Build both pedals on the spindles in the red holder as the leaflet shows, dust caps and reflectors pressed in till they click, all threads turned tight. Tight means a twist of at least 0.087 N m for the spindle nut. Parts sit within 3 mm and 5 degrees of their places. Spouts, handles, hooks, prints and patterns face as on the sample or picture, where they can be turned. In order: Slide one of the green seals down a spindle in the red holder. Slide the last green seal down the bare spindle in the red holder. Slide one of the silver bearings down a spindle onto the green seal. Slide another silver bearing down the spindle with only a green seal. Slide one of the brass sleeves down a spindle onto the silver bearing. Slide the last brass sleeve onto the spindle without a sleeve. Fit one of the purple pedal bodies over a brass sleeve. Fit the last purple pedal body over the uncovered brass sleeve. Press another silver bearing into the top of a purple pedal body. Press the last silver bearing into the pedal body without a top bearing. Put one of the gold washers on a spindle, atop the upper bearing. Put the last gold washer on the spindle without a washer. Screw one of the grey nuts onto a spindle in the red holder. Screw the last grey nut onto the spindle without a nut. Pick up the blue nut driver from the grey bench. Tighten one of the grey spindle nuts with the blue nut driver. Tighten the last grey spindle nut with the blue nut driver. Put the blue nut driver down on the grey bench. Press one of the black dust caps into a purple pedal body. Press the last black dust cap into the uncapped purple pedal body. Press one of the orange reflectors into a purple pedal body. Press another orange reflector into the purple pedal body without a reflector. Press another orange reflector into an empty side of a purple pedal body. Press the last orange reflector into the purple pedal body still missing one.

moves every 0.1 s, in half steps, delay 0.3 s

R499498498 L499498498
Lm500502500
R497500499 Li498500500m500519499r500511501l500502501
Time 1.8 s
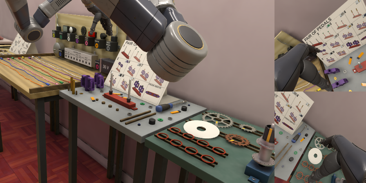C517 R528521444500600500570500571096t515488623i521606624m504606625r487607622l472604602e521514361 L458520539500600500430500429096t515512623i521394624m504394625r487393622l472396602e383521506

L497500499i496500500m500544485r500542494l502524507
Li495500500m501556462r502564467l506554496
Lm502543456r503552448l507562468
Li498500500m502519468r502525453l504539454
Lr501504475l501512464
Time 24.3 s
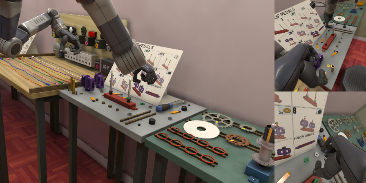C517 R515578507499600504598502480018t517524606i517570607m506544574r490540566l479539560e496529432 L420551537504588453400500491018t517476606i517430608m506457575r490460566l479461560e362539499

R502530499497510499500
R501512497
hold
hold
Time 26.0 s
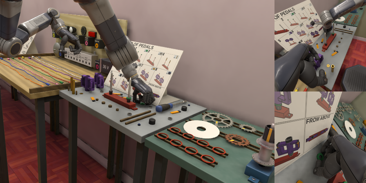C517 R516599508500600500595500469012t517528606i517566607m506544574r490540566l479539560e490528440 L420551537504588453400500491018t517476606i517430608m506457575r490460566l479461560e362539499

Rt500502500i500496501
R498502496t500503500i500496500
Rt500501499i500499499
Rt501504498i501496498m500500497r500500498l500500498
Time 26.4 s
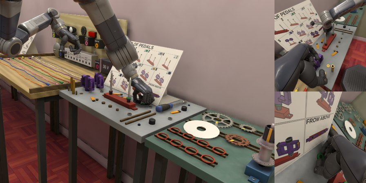C517 R516599508500600500595500468009t517529606i518563608m507544574r490540566l479539560e490528440 L420551537504588453400500491018t517476606i517430608m506457575r490460566l479461560e362539499

R498500496t501507497i501494497r500500497l501500497
R498496496m500500497
R498488496500498500500t501508497i501492497m500500497r500500497l501501497
R497476497500496500500m500500497r500500497
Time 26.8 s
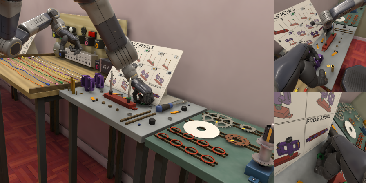C517 R516599508500600500595500468008t517530606i518563607m507544572r490540564l479539558e490528440 L420551537504588453400500491018t517476606i517430608m506457575r490460566l479461560e362539499

R489458500500490500500m500500497l500500498
R484442502500482500500m500500497r500500497l500500498
R478428505500476500500e520502481
R472418505500470500500m500500497r500501497l500501498e523498482
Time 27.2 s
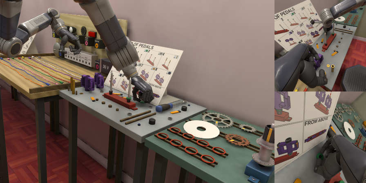C517 R515594508500600500596500472008t518530607i518562608m507544569r490540561l479540555e491529438 L420551537504588453400500491018t517476606i517430608m506457575r490460566l479461560e362539499

R470412506500468500500e520494485
R468412507500468500500m500500497r500501498l500501498e517492493
R466414507500468500500e517490499
R463420509500468500500e516488507
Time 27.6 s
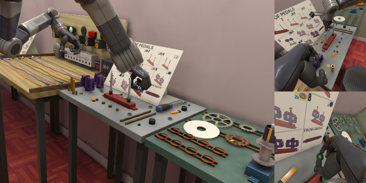C517 R509576510500600500600500493008t518530607i518562608m507544565r490541558l479541553e495529434 L420550537504588453400500491018t517476606i517430608m506457575r490460566l479461560e362539499

R451436512500466500500m500501499r499501499l500501499e509488511
R440456516500466500500e502490516
R426480520500468500500e493492520
R418498521500468500500t500508496r500502499
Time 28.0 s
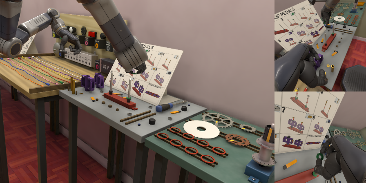C517 R500560512500600500598500518008t518530607i518562608m507544563r490541557l478541551e498527434 L420551537504588453400500491018t517476606i517430608m506457575r490460566l479461560e362539499

R421510519500470500500
R431514517501476502500
R453512511501484502500
R472506505501490502500
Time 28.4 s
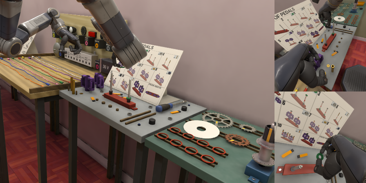C517 R484558517501600500591499541008t518530607i518562608m507545563r490543556l478542551e496526439 L420551537504588453400500491018t517476606i517430608m506457575r490460566l479461560e362539499

R487502501500494500500
hold
hold
R501502497507500506500t501510495i502491496
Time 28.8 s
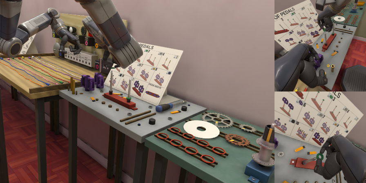C517 R476560519500600500587500550008t518530607i518562608m507545563r490543556l478542551e493526440 L420551537504588453400500491018t517476606i517430608m506457575r490460566l479461560e362539499

R499504498513500510500t501515492i503486493
R498506496517500510500t501516491i503485492
R500510496517500510500t501517491e503518464
R500516496512500508500i502484492e503512475
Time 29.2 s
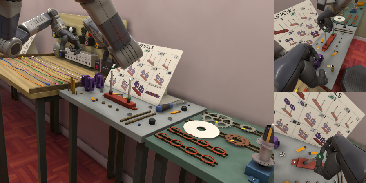C517 R476560520496600505587501550008t518530607i519562608m507545563r490543556l478542551e494528438 L420551537504588453400500491018t517476606i517430608m506457575r490460566l479461560e362539499

R499518498
R499516498
R499514498
R501512497
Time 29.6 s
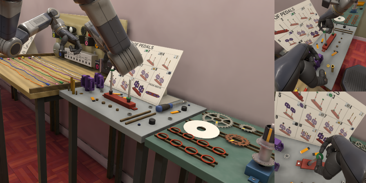C517 R476564520491599513587501550007t516531607i524561609m507545563r490543556l478542551e494531432 L420551537504588453400500491018t517476606i517430608m506457575r490460566l479461560e362539499

R501510497t505516492i496485490
R501508497
R503508497
R503506497
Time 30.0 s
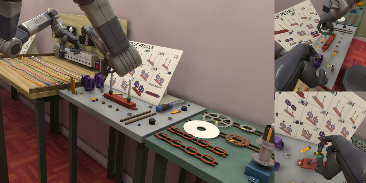C517 R475566520491599513587501550006t515532606i524562609m507545563r490543556l478542551e493532431 L420551537505588453400500491018t517476606i517430608m506457575r490460566l479461560e362539499

hold
hold
hold
Rt501513493i502488494
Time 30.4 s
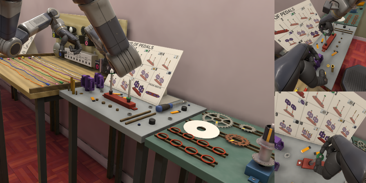C517 R476567520491599513587501550008t519530608i518562608m507545563r490543556l478542551e493532431 L420551537504588453400500491018t517476606i517430608m506457575r490460566l479461560e362539499

Rt500505498i500496498
Rt500499500i500501500
Rt500498500i500502500
Rt500496500i500504500
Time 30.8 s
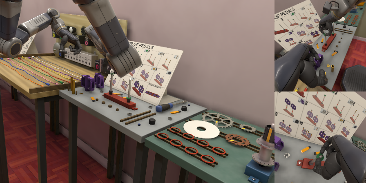C517 R476567520491599513587501550008t519530608i518562608m507545563r490543556l478542551e493532431 L420551537504588453400500491018t517476606i517430608m506457575r490460566l479461560e362539499

Rt500495500i500505500
Rt499496500i500505500m500499505r500498504l500498503
Rt498498499m500499506l500499503
Rt498500499i499502500m500500506r500498507l501498506
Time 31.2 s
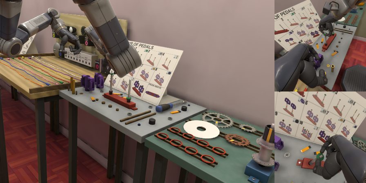C517 R476567520491599513587501550014t519527607i518565608m507545563r490543556l478542551e493532431 L420551537504588453400500491018t517476606i517430608m506457575r490460566l479461560e362539499

R499492498m500500506r500500504l501499503
R499488498502500499500m500500505r500500502
R497486499m500499504r500500502l500500502
R499488498501500497500
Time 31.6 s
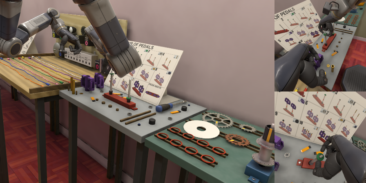C517 R476567520491599513587501550016t517525607i517569608m507544570r490541562l479540556e493532431 L420551537504588453400500491018t517476606i517430608m506457575r490460566l479461560e362539499

R499492498r500500502
Rr500500502l500500502
hold
Rt500504500i501495500r500499502l501499501
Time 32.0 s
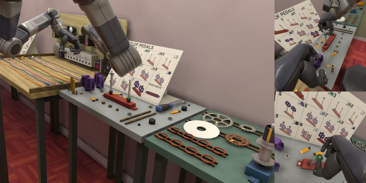C517 R475565520492599514587500550016t517525606i517569608m507543574r490541564l478540558e493531432 L420551537504588453400500491018t517476606i517430608m506457575r490460566l479461560e362539499

Rt500505500r500499501
Ri501495500
Ri500496500
hold
Rt500502500
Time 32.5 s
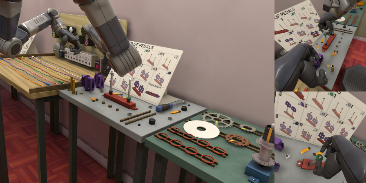C517 R475565520492599514587500550010t517529606i518564608m507543574r490540566l479539559e493531432 L420551537504588453400500491018t517476606i517430608m506457575r490460566l479461560e362539499

Rt500503500
Rt500502499i501496498r500500499
Rt500501500i500499500r499500500
R501500497t501502498i501496498r500500499
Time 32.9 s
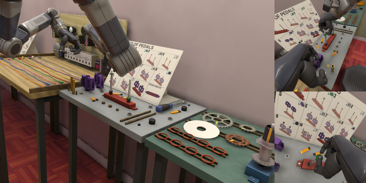C517 R475565520492599514587500550006t517532607i518561608m507543574r490540566l479539559e493531432 L420551537504588453400500491018t517476606i517430608m506457575r490460566l479461560e362539499

R501504497t500500501i500502500r500500501
R500514496505500502500
R500526496509500507500i499502501
R500536496515500509500
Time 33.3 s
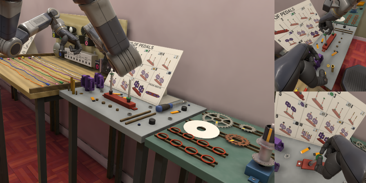C517 R476565520492599514587500550002t518534605i519559607m507543574r490540566l479539559e493531432 L420551537504588453400500491018t517476606i517430608m506457575r490460566l479461560e362539499

R502546495520500511500e484524444
R502552495520500511500e480524441
R502554495517502510500e477522449
R500554496511502506500i500501501
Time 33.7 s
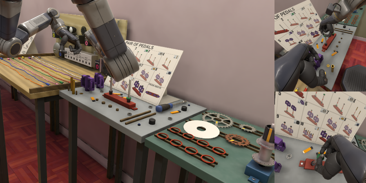C517 R475572520486596524587500550004t518533606i518560607m507543574r490540567l479539559e491536423 L420550537505588453400500491018t517476606i517430608m506457575r490460566l479461560e362539499

R498550496505500502500
R499544498
R499536498
R499524498
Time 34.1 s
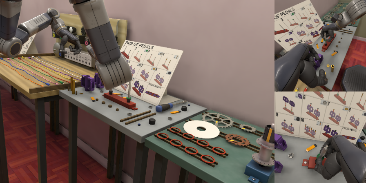C517 R475582520482593533587500550003t518534606i518561607m507543574r490540567l479539559e486539415 L420551537504588453400500491018t517476606i517430608m506457575r490460566l479461560e362539499

R501516497i499501501
Rt499499501
Rt499498501
hold
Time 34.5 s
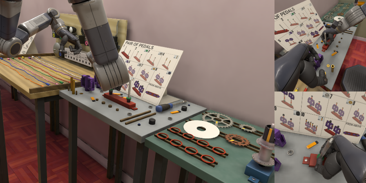C517 R475587520482593533587500550003t518534606i518561607m507543574r490540567l479539559e485540415 L420551537504588453400500491018t517476606i517430608m506457575r490460566l479461560e362539499

hold
hold
R500500496t499496501i499504501
Rt499489500i498512501
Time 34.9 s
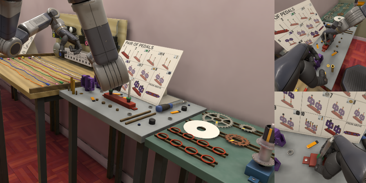C517 R475588520482593533587500550004t517533606i518561608m507543574r490540567l479539559e485540414 L420551537504588453400500491018t517476606i517430608m506457575r490460566l479461560e362539499

R499500498t499487501i498513501
R499498498t499488501i499508500
R502490495t500498500i500500499
R505482491t500497500i500503499
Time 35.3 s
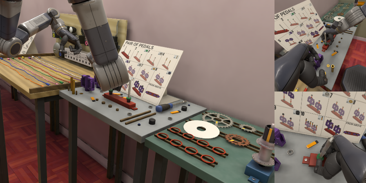C517 R475588520482593532587500550018t517524607i517570609m507543574r490540567l479539559e485540414 L420551537504588453400500491018t517476606i517430608m506457575r490460566l479461560e362539499

R507470486500498500500t499496500i500505499e506500489
R514456481498496501500t500497500i500504500e511498485
R527444476496492500500t499492506i499510509e515496483
R535436470492486497500t500495506i499505506e523492482
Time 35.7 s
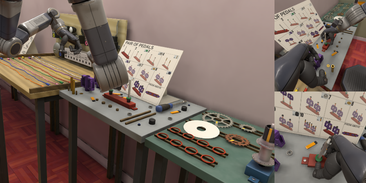C517 R476584519482593532587500550025t516519607i516575608m507543574r490540567l479539559e485540413 L420551537505588453400500491018t517476606i517430608m506457575r490460566l479461560e362539499

R543430467490482496500t499492509i499510512e536486487
R551428466487480495500t500492512i500505511
R555434465485478495500t502493511i500504509
R558444461485478495500i500503504
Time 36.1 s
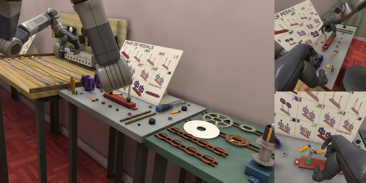C517 R484571513481595526582501558037t516511614i515583616m507543574r490540567l479539559e490538409 L420551537505588453400500491018t517476606i517430608m506457575r490460566l479461560e362539499

R564460456485478495500t500498502i500502501e547470478
R568476455485478495500t500499500e544470471
R568500455487478495500e534476467
R564524456487478495500t499499500
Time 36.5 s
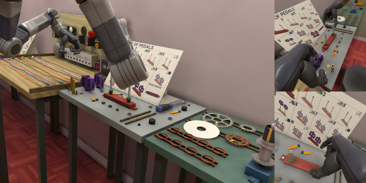C517 R497559504481598512571505570048t517504625i515590625m507543574r490540567l479539559e500533405 L420551537504588453400500491018t517476606i517430608m506457575r490460566l479461560e362539499

R558544461485478495500t498500500
R551560466485478495500
R548570470487478495500t499500500
R546574470487478495500e509490485
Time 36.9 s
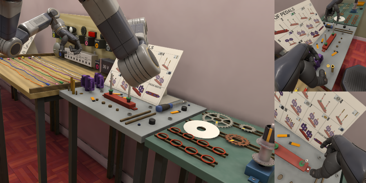C517 R511563495484599498559511580049t516503624i515590626m507543574r490540567l479539559e506529398 L420551537504588453400500491018t517476606i517430608m506457575r490460566l479461560e362539499

R541568473487482495500e511488491
R531556476490484496500
R523540482494488496500
R515524489497492497500
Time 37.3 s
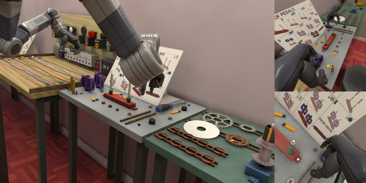C517 R521579488489598486546518587049t515503624i515590626m507543574r490540567l479539559e507527394 L420550537504588453400500491018t517476606i517430608m506457575r490460566l479461560e362539499

R507510495
R499502498
hold
hold
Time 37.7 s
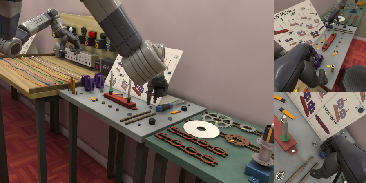C517 R525585486492598482540520589049t515503624i515590626m507543574r490540567l479539559e508526394 L420551537504588453400500491018t517476606i517430608m506457575r490460566l479461560e362539499

hold
hold
R497498499
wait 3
R497506499
R495516498
R493522499
R495522498
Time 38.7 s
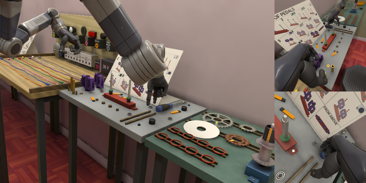C517 R525585486492598482540520589049t515503624i515590626m507543574r490540567l479539559e507527394 L420551537504588453400500491018t517476606i517430608m506457575r490460566l479461560e362539499

R497518499
R499512498
R499504498500500500500
R497500499
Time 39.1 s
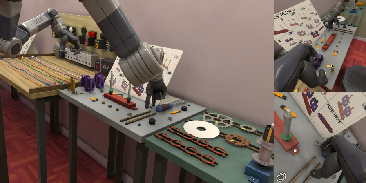C517 R524590486492598482540520589049t515503624i515590626m507543574r490540567l479539559e506528394 L420551537504588453400500491018t517476606i517430608m506457575r490460566l479461560e362539499

R495498504
R489498511
R485498517
R481498523
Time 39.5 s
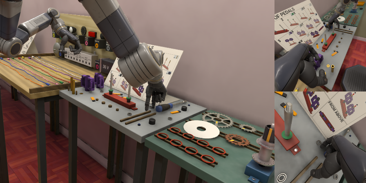C517 R524591486491598481540520589049t515503624i515590626m507543574r490540567l479539559e506528395 L420551537504588453400500491018t517476606i517430608m506457575r490460566l479461560e362539499

R480498525e509496527
R479500524e510496524
R484500519
R488498513
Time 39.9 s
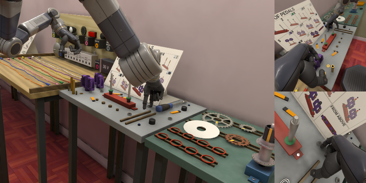C517 R520591490491598481540521589049t515503624i515590626m507543574r490540567l479539559e506528399 L420551537504588453400500491018t517476606i517430608m506457575r490460566l479461560e362539499

R493498505
hold
hold
hold
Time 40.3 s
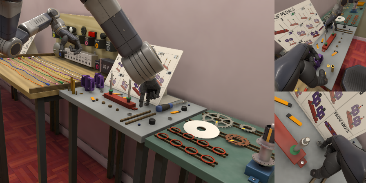C517 R517591495492598481540520589049t515503624i515590626m507543574r490540567l479539559e507528402 L420551537504588453400500491018t517476606i517430608m506457575r490460566l479461560e362539499

R499492498
R499482498
R499468498
R499458498
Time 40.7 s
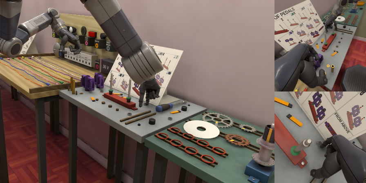C517 R517591494492598481540520589049t515503624i515590626m507543574r490540567l479539559e507528402 L420551537504588453400500491018t517476606i517430608m506457575r490460566l479461560e362539499

R499454498
R499460498
R499476498
hold
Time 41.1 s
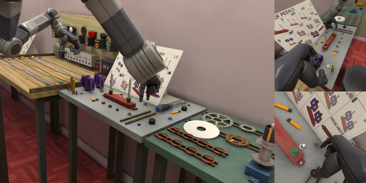C517 R517582494492598482540520589049t515503624i515590626m507543574r490540567l479539559e509527402 L420551537504588453400500491018t517476606i517430608m506457575r490460566l479461560e362539499

hold
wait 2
R500498500500504500500t500501499i500498497
R501498502500510500500t501507494i500489484
R500500504501516497500t501512484i501488482
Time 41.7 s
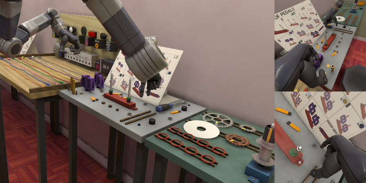C517 R517580495492598481540520589049t515503624i515590626m507543574r490540567l479539559e509526402 L420551537504588453400500491018t517476606i517430608m506457575r490460566l479461560e362539499

R499500507500522496500t501510484i501490486
R500498511500528496500t500509488i501491495e495502519
R503498512502534495500t501510495i501491499e496502521
R503500512502536495500t501509498i501495500
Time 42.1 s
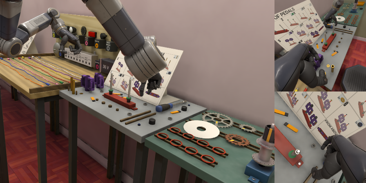C517 R517580496491598482549520585032t516514615i516578610m507543574r490540567l479539559e508527404 L420551537504588453400500491018t517476606i517430608m506457575r490460566l479461560e362539499

R500500511502534495500t500503499i500497500
R500498511502534495500i500499500
R501498513500536496500t500499500
R500500511500536496500t500501500
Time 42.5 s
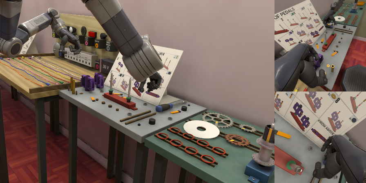C517 R518580499490598486569517570018t517524607i517569608m507543574r490540567l479539559e507528408 L420551537504588453400500491018t517476606i517430608m506457575r490460566l479461560e362539499

R502502510502534495500t501503499i501496499r500500499
R501506508502534495500t500502500i500499500
R500508506502534495500i500501500e495496530
R499510503502534495500e495496530
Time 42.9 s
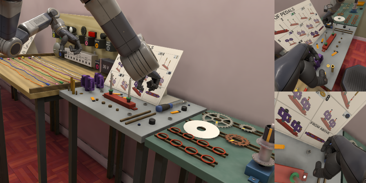C517 R518580502490599489586514549017t517524606i517569608m507543574r490540567l479539559e504529415 L420551537504588453400500491018t517476606i517430608m506457575r490460566l479461560e362539499

R501510502500534496500
R499512503500536496500
R499512503502536495500
R501512502502534495500
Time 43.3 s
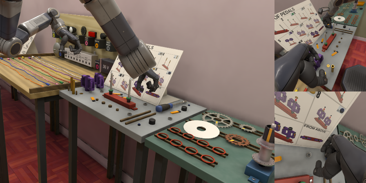C517 R519582503492599493596510526016t517525606i517569607m507543574r490540566l479539559e503529422 L420551537504588453400500491018t517476606i517430608m506457575r490460566l479461560e362539499

R501512502500534496500
R499512503501534497500
R499512503502534495500
R501512502502534495500
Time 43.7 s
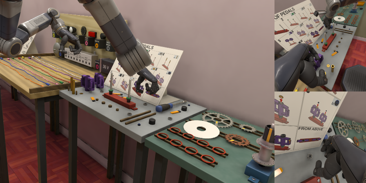C517 R519585504494600496600506499016t517525606i517569607m507543574r490540566l479539559e500528429 L420551537504588453400500491018t517476606i517430608m506457575r490460566l479461560e362539499

R501512502502534495500
R499512503500536496500
R499510503501534497500
R499510503503530497500
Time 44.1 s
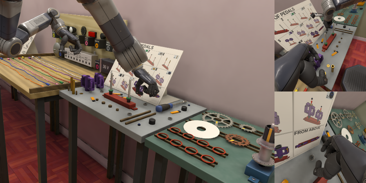C517 R519588505496600498596503473016t517525606i517569607m507543574r490540566l479539559e496527436 L420551537504588453400500491018t517476606i517430608m506457575r490460566l479461560e362539499

R500508500502526495500
R499506498501518497500
R502502499500512500500
R501500497500506500500
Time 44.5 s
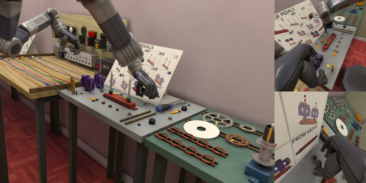C517 R519590507499600500587501450016t517525606i517569607m507543574r490540566l479539559e493524444 L420551537504588453400500491018t517476606i517430608m506457575r490460566l479461560e362539499

hold
hold
R499500498
hold
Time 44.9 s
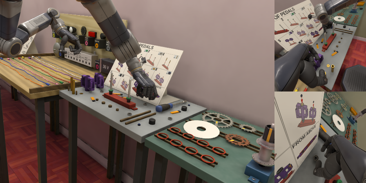C517 R519591507500600500582500443016t517525606i517569607m507543574r490540566l479539559e492523446 L420551537504588453400500491018t517476606i517430608m506457575r490460566l479461560e362539499

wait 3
R501498497
R503498497
hold
hold
